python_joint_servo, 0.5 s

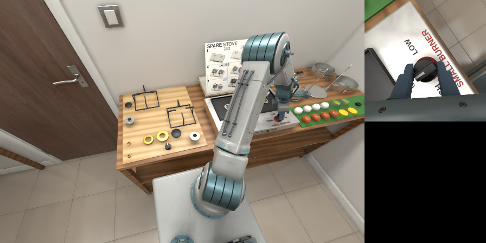R joints 31 45 -33 96 2 34 66, 341 -514 107, -19 -34 -92, -86 51 -1, 33. Torso joints 546. Base. Head -14 54. Camera -6 134 727, 57 -14 -81, -24 -97 0
arm.servo_j([0.539, 0.789, -0.567, 1.672, 0.040, 0.595, 1.149])
arm.gripper.move(0.033)
torso.move(0.546)
base.move(0.000, 0.000, 0.000)
head.move(-0.237, 0.948)

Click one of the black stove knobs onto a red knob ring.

arm.servo_j([0.538, 0.791, -0.568, 1.684, 0.040, 0.588, 1.149])
arm.gripper.move(0.001)
base.move(0.000, 0.000, -0.001)
